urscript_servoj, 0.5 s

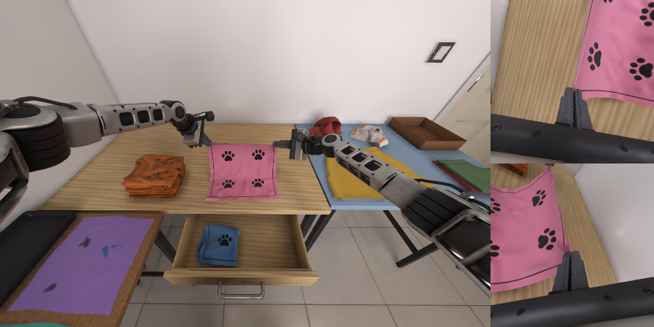R joints 56 29 -58 54 120 -36 -128, 674 -130 940, 57 73 -37, 62 -8 78, 2. L joints 90 24 -111 53 110 -41 -71, 676 150 945, 44 -32 -84, -89 0 -46, 2. Torso joints 449. Base. Head 0 42. Camera 124 0 1329, 74 0 -67, 0 -100 0
servoj([0.9809, 0.5095, -1.0086, 0.9342, 2.0974, -0.6317, -2.2339]) # right
rq_move(251) # right
servoj([1.5780, 0.4186, -1.9367, 0.9318, 1.9177, -0.7223, -1.2430]) # left
rq_move(251) # left
set_torso([0.449])
set_base([0.000, 0.000, 0.0000])
set_head([-0.0013, 0.7324])

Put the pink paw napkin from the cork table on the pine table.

servoj([0.9688, 0.5526, -1.0144, 0.9922, 2.0767, -0.7105, -2.2894]) # right
rq_move(255) # right
servoj([1.6480, 0.5053, -2.0554, 1.1720, 1.8046, -0.5973, -1.0497]) # left
rq_move(255) # left
set_torso([0.450])
set_base([0.000, 0.000, 0.0001])
set_head([-0.0028, 0.7324])
